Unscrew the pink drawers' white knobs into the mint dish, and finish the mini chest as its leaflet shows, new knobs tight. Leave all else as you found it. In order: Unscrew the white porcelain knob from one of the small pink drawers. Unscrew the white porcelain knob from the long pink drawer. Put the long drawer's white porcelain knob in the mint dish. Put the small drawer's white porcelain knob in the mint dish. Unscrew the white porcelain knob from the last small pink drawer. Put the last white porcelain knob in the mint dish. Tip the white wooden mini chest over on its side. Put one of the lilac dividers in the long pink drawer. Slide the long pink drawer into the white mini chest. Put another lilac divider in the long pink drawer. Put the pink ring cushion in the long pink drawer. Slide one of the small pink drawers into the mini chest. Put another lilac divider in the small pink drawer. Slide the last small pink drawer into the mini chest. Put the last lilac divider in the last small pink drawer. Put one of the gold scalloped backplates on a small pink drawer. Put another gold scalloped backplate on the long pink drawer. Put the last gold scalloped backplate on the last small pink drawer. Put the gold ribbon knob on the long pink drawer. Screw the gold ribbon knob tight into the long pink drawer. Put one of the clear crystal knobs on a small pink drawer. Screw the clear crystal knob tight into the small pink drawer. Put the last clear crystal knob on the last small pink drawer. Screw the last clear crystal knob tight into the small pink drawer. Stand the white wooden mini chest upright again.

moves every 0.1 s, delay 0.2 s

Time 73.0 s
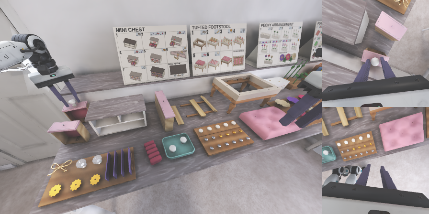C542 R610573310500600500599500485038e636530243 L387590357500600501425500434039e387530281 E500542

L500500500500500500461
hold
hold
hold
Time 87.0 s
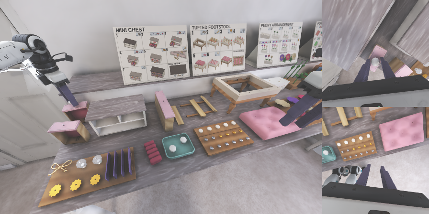C542 R610573310500600500599500485038e636530243 L387590357500600501579501438039e387529281 E500542

L500500500499554500500
L500499500499554500500
L500499500500554500500
L499500500500547500500
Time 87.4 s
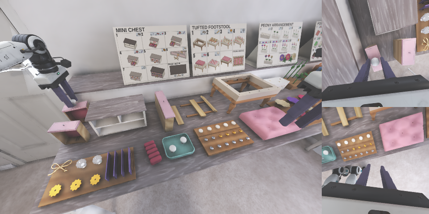C542 R610573310500600500599500485038e636530243 L386590357500600500507500400039e387530281 E500542

L500500500500527501500
hold
hold
L500500500500499500461
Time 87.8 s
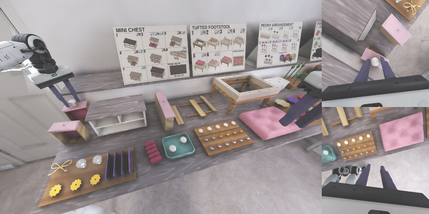C542 R610573310500600500599500485038e636530243 L387590357500600501445500416039e387530281 E500542

hold
L500500500
hold
hold
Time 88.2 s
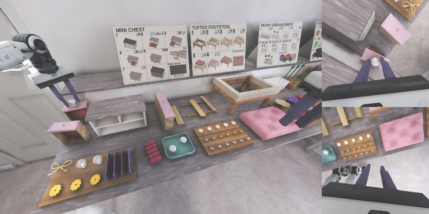C542 R610573310500600500599500485038e636530243 L387590357499600501445500416039e387530281 E500542

hold
L500501500
L500503500
L500504500500494499500
L500505500500473499500
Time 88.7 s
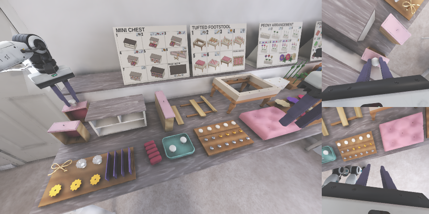C542 R610573310500600500599500485038e636530243 L387590357499600501445500416030e387530281 E500542

L500505500500453500500e500498500
L500505500500446500500
L500505500500446499500
L500505500500446499500
